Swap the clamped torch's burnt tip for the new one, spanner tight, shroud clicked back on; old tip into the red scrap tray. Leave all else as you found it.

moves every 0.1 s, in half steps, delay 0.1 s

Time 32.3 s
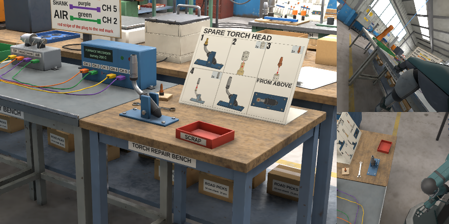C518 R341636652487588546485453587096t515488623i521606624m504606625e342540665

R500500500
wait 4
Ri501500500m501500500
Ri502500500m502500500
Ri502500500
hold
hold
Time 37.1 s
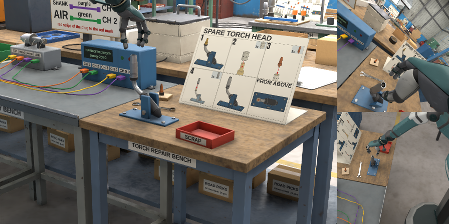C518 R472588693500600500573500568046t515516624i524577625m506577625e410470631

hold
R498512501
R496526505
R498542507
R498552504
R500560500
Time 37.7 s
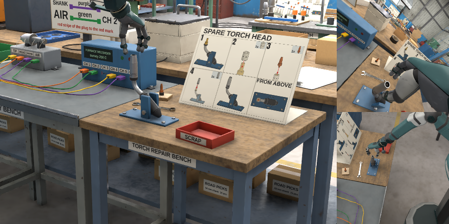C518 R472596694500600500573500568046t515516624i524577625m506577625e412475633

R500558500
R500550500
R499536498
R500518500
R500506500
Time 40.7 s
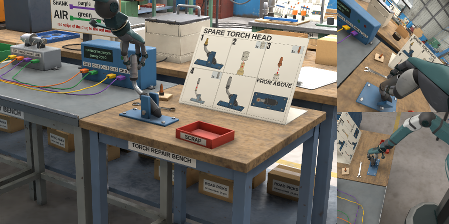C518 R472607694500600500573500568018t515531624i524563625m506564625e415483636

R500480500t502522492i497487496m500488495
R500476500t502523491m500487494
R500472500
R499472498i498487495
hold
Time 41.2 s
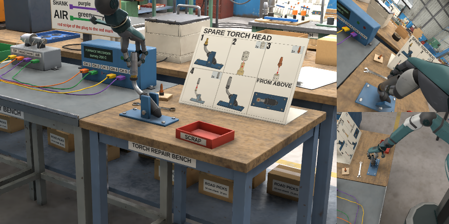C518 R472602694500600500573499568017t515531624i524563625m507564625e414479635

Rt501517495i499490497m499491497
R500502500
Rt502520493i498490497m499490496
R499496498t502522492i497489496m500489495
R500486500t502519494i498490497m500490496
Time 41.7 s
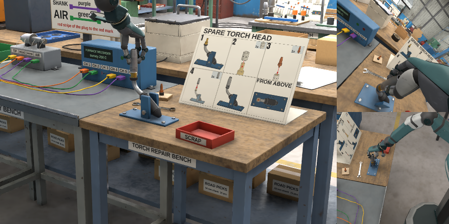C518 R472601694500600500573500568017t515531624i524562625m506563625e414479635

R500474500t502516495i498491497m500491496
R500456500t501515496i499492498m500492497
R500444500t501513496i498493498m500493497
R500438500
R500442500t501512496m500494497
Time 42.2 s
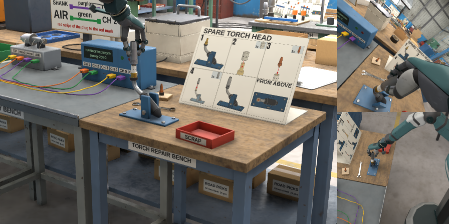C518 R472592694500600500573500568018t515530624i524562625m506563625e411472632

R500452500i499494498
R500464500t501512497m500494498
R500480500
R500492500
hold
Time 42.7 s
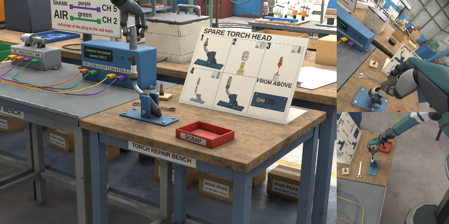C518 R472582694500600500573500568018t515530624i524562625m506564625e408467629

hold
hold
R486496495498498501500
R472498489
R457518483498496501500
R448542481498496501500
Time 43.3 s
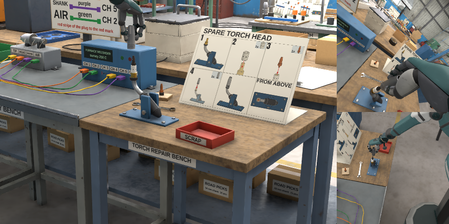C518 R468582693500600500572501569018t515530624i524562625m506564625e406465629

R450564483498494501500
R455576487t501511497i499495498
R460584487500496500500
R463586488502496499500
R463586488500496500500
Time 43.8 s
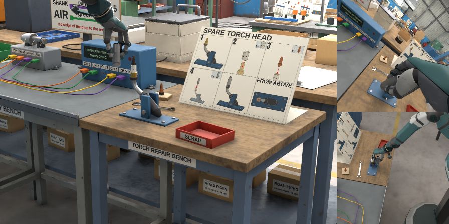C518 R456601689499600499569501572018t515530624i524563625m506564625e409473635

R464586489500496500500
R466586491
R464586489502496499500
R468580491
R473572490500496500500
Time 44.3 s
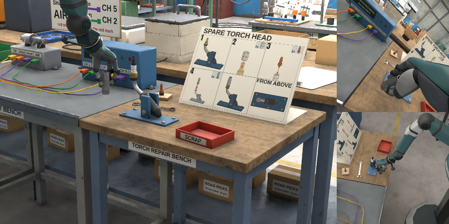C518 R447623686500600499567501574018t515530624i524563625m506564625e413488642

R481556494
R486540495
R492532499
R494532499
R497530500
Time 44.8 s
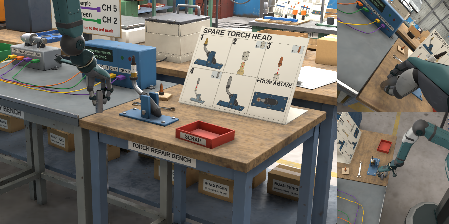C518 R443636685500600499566501575018t515530624i524563625m506564625e414498646

R499524498t501508498i499496499m500495498
R499514498t500503499i500499499m500498499
Rt500499500i500501500m500501500
Rt500497500i500503500m500503500
Rt500495500i500505500m500505500
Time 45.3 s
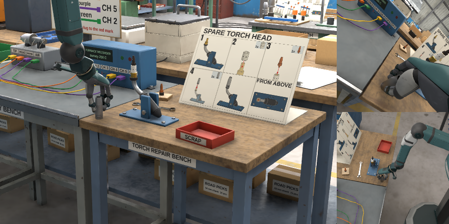C518 R443640685500600499566501575021t515529624i524564625m506565625e414501646

Rt500487500i500514500m500514500
Rt500489500i500512500m500512500
Rt500493500i500507500m500507500
hold
hold
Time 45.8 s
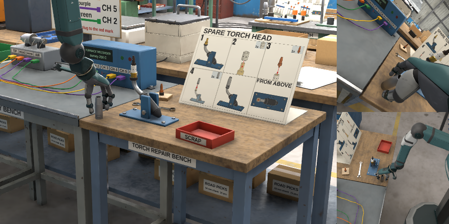C518 R443640684500600499566501575046t515516624i524577625m506578625e414501646

hold
hold
R501484502
R501466502
R500444500
R499432498
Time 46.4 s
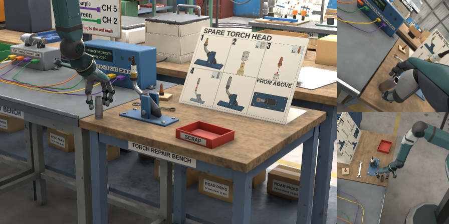C518 R443634685500600499566501575046t515516624i524577625m506578625e413496645

R500438500
R500456500
R500478500500500500500
hold
hold
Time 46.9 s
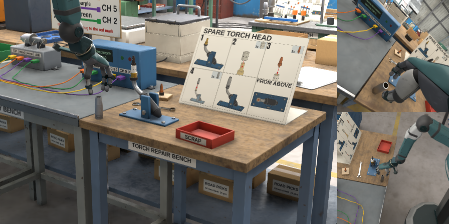C518 R443624684500600499566500575046t515516624i524577625m506578625e411487643

R500500500
hold
Rt500497501i499504501m500495498
Rt500488502i497514502m499480488
Rt500479501i495519501m499468468
Rt500477498i494522498m500474459
Rt500484497i494515497m501487468
Rm501497484
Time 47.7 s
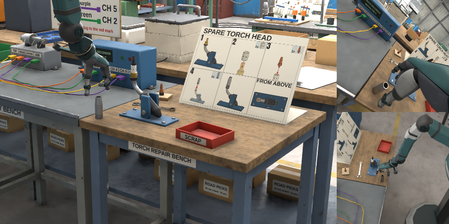C518 R443624684500600499566501575065t515493625i518601625m506545587e411487643

Rm500498493
Rm500500495
B501500500
B509500500
B523500499
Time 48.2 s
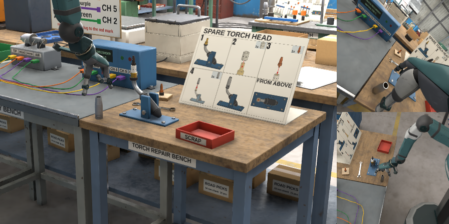C518 R443624685500600500566500575071t515488623i515605624m506543575e412487644

B539500499
B551500499
B557500499
B555500498
B547500498
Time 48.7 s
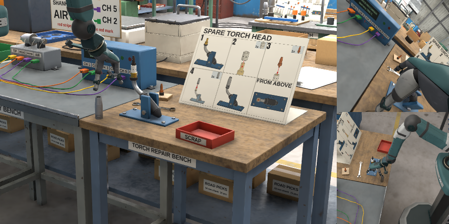C518 R453624706500600499566501575071t515488623i515605624m506543575e422487666

B533500499
B517500500
hold
hold
hold
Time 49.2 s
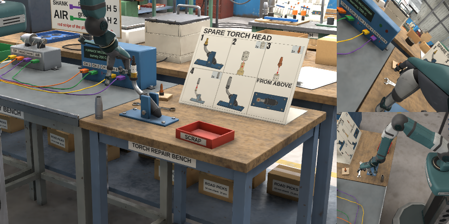C518 R458624716500600499566501575071t515488623i515605624m506543575e426487674

hold
hold
hold
R514496499499506506500t501503501i500494502
R531492502494514512500t501511501i500484501
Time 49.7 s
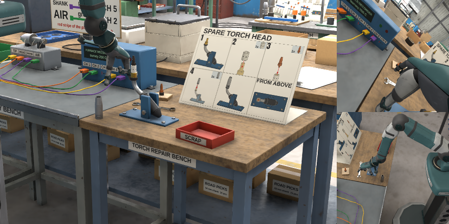C518 R458624716499600499566501575071t515488623i515605624m506543575e426487674

R560484500490526523500i500485501
R582482496488538531500t500510501i500493500
R600488490491552534500t500506500i500498500m500500499
R606504480495562534500i500499500
R600526467505568526500t500503500
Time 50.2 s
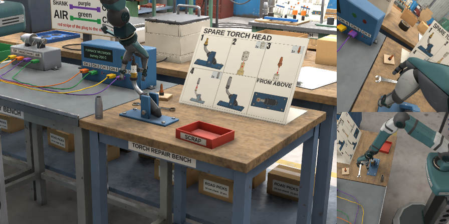C518 R476621715474597497584524549050t516502625i515590626m506543574e434490668

R589544458510568517500t500503500i500496500
R570550460513560510500t500499500i499500500m500500501
R552546466512548506500t499500500i500501500
R533538477508530501500
R518528487504516499500
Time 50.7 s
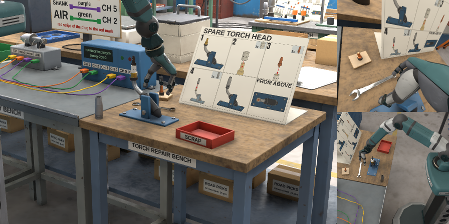C518 R494632707465591522594535504047t515504625i515589626m506543575e443503662

R507516492
hold
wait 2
R500500500500500500500
hold
hold
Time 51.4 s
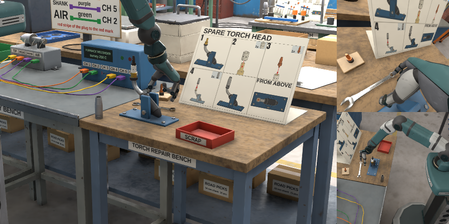C518 R495635706467591524594534501047t515504625i515589626m506543575e444505662

R500508500502500499500
R498518501502500496500
R498526501502500496500
R501526502
R500524500502500499500
R500520500
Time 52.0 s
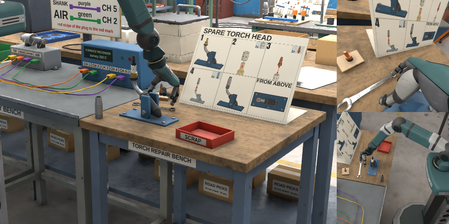C518 R495640706468591525595532501047t515504625i515589626m506543575e444510663

hold
R502504499
R507500500
R518500501500502497500
R536500501504504495500
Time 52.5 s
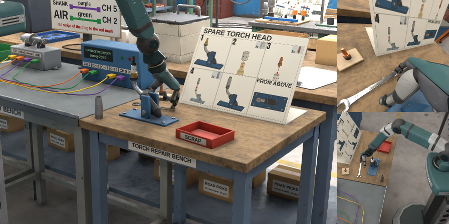C518 R496642707469591526595532501047t515504625i515589626m506543575e445512662

R552502499505506494500
R563504497506506491500
R571504494506506491500
R571504491506508491500
R572502489506508491500
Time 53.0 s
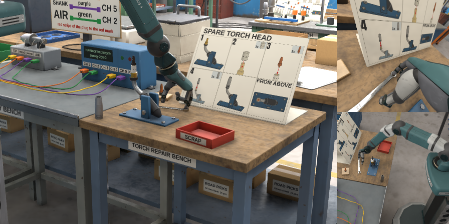C518 R511642706476592531597526497047t515504625i515588626m506543575e448521658

R572502483504508492500
R572500476502508496500
R567500467502510499500
R563500460502510499500
R554502449502512499500
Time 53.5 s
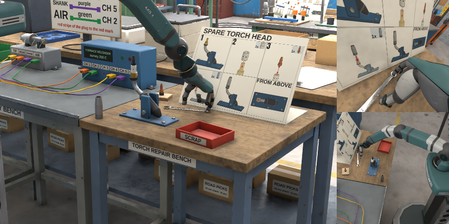C518 R529643701482592535597522490047t515504625i515589626m506543575e450532652

R548500441502512499500
R539500435500512500500
R533500430500510500500
R524500429497508500500
R517500427497506500500
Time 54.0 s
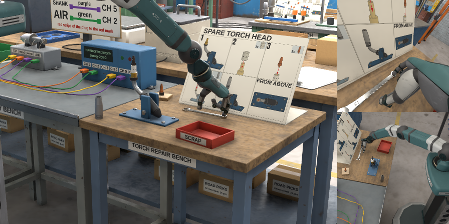C518 R540643685486592536596522480047t515504625i515589626m506543575e453535644

R507500427491498502500
R494498429488490504500
R478498441486486505500
R463498455485482504500
R454498472485476504500
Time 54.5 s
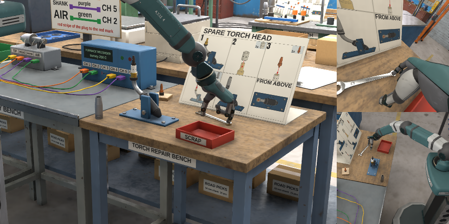C518 R538643668483595527596522484047t515504625i515589626m506543575e456527638

R454498485484470502500
R460500493484468502500
R466500495484466502500
R469500496484466499500
R472500496486466498500
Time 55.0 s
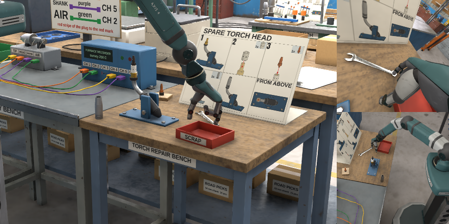C518 R528643664477597508597522508048t515504625i515589625m506543575e456519638

R475500496486466498500
R475500496486466498500
R474500495486468498500
R471500494488470497500
R464500495490476497500
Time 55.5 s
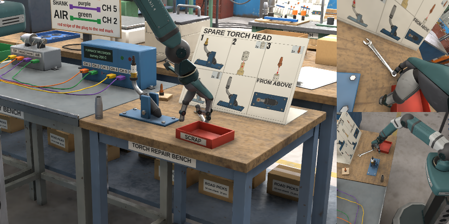C518 R521643662480597489591523534048t515504625i515589625m506543575e455514640

R461500495492480499500
R464500489492480499500
R472498483490476497500
R477498480488472497500
R479500476486470498500
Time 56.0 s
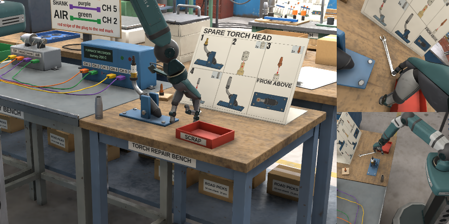C518 R513642658486596477583524550048t515504625i515589625m506543575e455508640

R478500471488474497500
R473500465490482497500
R465500457
R457498450497502500500
R450500447500508500500
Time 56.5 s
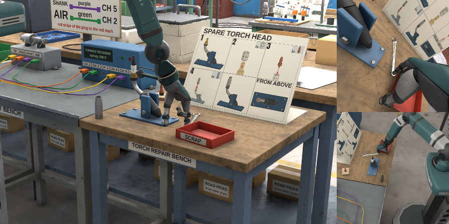C518 R506642649493594467575526561048t515504625i515589625m506543575e455503636

R447500447500508500500
R447500447498508501500
R446500445498510501500
R447500447500510500500
R446502448500510500500
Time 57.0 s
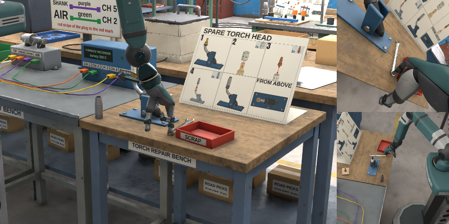C518 R492642636491594468579526555048t515504625i515589625m506543575e455498630

R449502453498510501500
R455504457500508503500
R467504467498506501500
R480502477500504500500
R492502489
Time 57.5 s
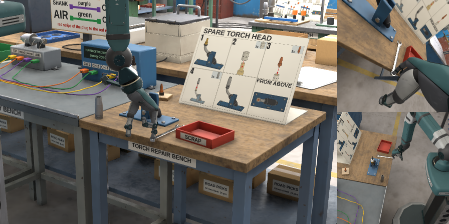C518 R481643626488594469583526549048t515504625i515589625m506543575e455497624

hold
hold
hold
R499492498
R499484498
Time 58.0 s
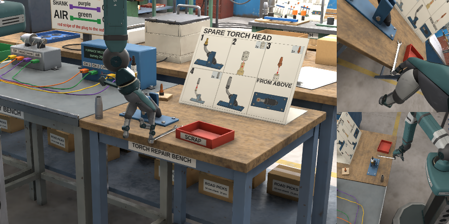C518 R480642625488594469583527549048t515504625i515589625m506543575e455497624

R500480500
R500482500500498500500t501504500i500494500
R502488503496488498500t501510500i500488500
R502494509491474494500t500510500i500489500
R505494516483456490500t500509500i500488500
